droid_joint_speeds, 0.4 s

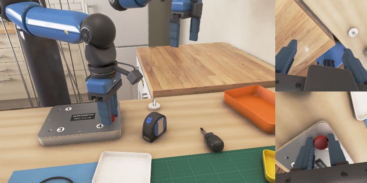R joints -15 30 57 0 -87 165, 594 -78 62, 0 0 -100, 49 -87 0, 29. L joints 3 29 86 0 -115 -3, 589 246 205, 0 0 -100, 0 -100 0, 94. Torso joints 817. Base. Camera 983 -314 371, -67 58 -47, 67 74 -4

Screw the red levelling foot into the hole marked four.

[0.00, 0.01, -0.01, 0.00, 0.00, 0.07, 0.53, 0.00, 0.00, -0.01, 0.00, 0.00, 0.00, 0.00, 0.000, 0.000, 0.000, 0.000]
